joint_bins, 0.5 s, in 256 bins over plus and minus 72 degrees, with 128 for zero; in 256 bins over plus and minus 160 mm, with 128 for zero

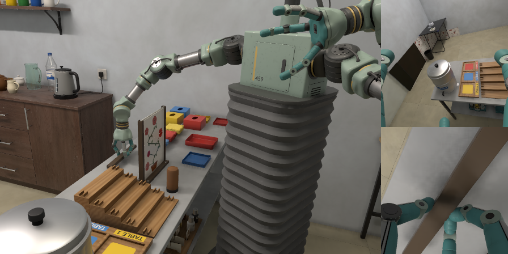R joints 59 64 -116 54 -76 46 26, 363 -625 36, 0 0 -100, -53 85 0, 18, tips 0 -23 146, 5 13 140, -5 13 140. L joints 59 59 -3 141 -122 93 -77, 423 209 656, 74 -61 -29, -59 -79 15, 142, tips 0 82 147, 71 -41 147, -71 -41 147. Torso joints 498. Base. Camera 1033 602 694, -63 -69 -34, -75 66 4

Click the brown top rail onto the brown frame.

173 153 122 174 81 164 151 50 128 128 128 128 128 128 128 128 128 128 128 128 128 128 128 128 255 128 128 128 128 128 128 128 128 128 128 128 128 128
